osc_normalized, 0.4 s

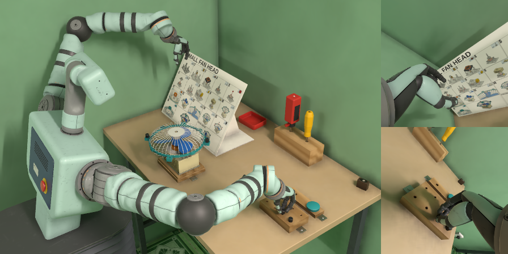R 576 -432 49, 0 0 -100, 100 -1 0, 5, tips 13 31 105, 20 47 105, 5 50 106. L 628 219 312, 0 0 -100, -94 -34 0, 28, tips 13 -11 104, 12 -68 105, 5 -37 62. Base. Camera -167 -1153 1006, 43 73 -54, 84 -54 -5

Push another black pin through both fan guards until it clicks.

[-0.005, 0.059, 0.166, 0.001, 0.001, -0.013, 1.00, 0.000, 0.007, -0.007, -0.002, -0.010, -0.006, 0.001, -0.009, -0.006, 0.000, 0.000, 0.000, 0.000, 0.000, 0.000, 0.29, 0.000, 0.000, 0.000, 0.000, 0.000, 0.000, 0.000, 0.000, 0.000, 0.000, 0.000, 0.000]
